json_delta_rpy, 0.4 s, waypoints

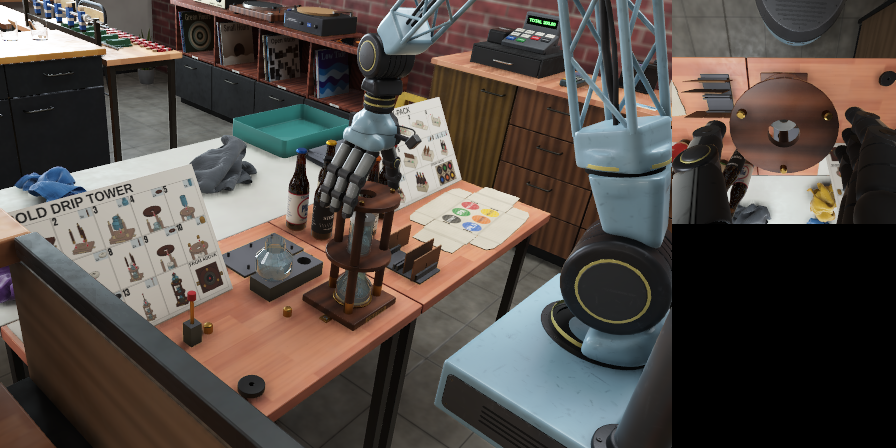R 581 -80 283, 0 0 -100, 0 100 0, 152, tips 0 -92 176, 30 89 178, 0 92 177, -30 89 178. Base. Camera -95 791 772, 58 -67 -46, -72 -69 10

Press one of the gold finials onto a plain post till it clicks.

{"arm": {"position": {"x": 0.0, "y": 0.0, "z": 26.0}, "rotation": {"roll": -0.1, "pitch": 0.2, "yaw": -0.2}, "thumb": {"thumb_x": 0.0, "thumb_y": 0.7, "thumb_z": -0.1}, "middle": {"middle_x": 0.0, "middle_y": -3.0, "middle_z": 1.0}, "ring": {"ring_x": 0.0, "ring_y": -0.1, "ring_z": 0.1}}, "base": {"forward": -1.0, "left": 0.0, "turn_left": 0.0}}
